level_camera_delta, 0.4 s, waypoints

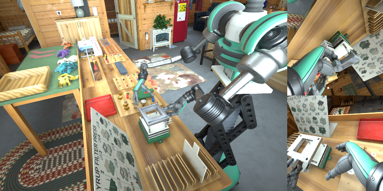R -23 605 804, 47 68 -57, -87 25 -42, 96, tips 15 -12 123, 21 106 124, 4 106 125, -13 107 122, -28 104 102. L 92 593 671, -96 -13 -26, 12 -99 5, 9, tips 14 -33 124, 24 -57 125, 6 -58 124, -11 -43 56, -22 -42 51. Base. Camera 719, -3 58 81, 100 5 0

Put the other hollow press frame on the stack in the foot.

R501500500500502500500t500500500 L500504498502500501491t508449465i494526486m499524486r500500500l500500500 B500500500
